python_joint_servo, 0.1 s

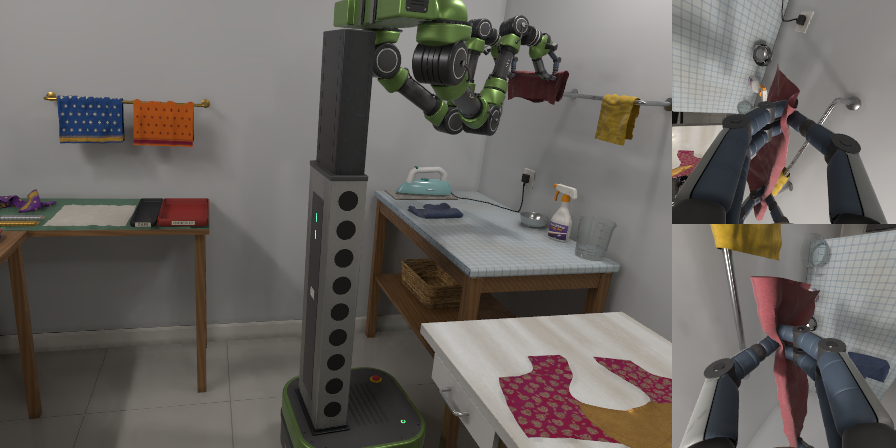R joints -35 58 98 -33 -87 -171, 687 64 1482, 55 -5 -84, -84 -6 -54, 0, tips 0 -13 144, 12 0 145, -12 -1 145. L joints 5 52 121 -3 -101 -170, 660 267 1482, 54 -3 -84, 82 25 52, 0, tips 0 11 144, 12 -1 146, -12 -2 145. Torso joints 757. Base. Camera -626 -1540 1478, 30 91 -30, 95 -30 6
right.servo_j([-0.604, 1.016, 1.713, -0.574, -1.518, -2.991])
right.gripper.move(0.000)
right.move_thumb(0.000, -0.013, 0.144)
right.move_index(0.012, 0.000, 0.145)
right.move_middle(-0.012, -0.001, 0.145)
left.servo_j([0.083, 0.912, 2.113, -0.060, -1.766, -2.970])
left.gripper.move(0.000)
left.move_thumb(0.000, 0.011, 0.144)
left.move_index(0.012, -0.001, 0.146)
left.move_middle(-0.012, -0.002, 0.145)
torso.move(0.757)
base.move(0.000, 0.000, 0.000)

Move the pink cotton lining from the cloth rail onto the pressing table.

right.servo_j([-0.648, 0.921, 1.739, -0.572, -1.482, -2.986])
right.move_thumb(0.000, -0.009, 0.142)
right.move_index(0.012, -0.003, 0.143)
right.move_middle(-0.012, -0.005, 0.143)
left.servo_j([0.130, 0.777, 2.229, -0.058, -1.774, -2.961])
left.gripper.move(0.001)
left.move_thumb(0.000, 0.006, 0.142)
left.move_index(0.012, 0.005, 0.144)
left.move_middle(-0.012, 0.002, 0.144)
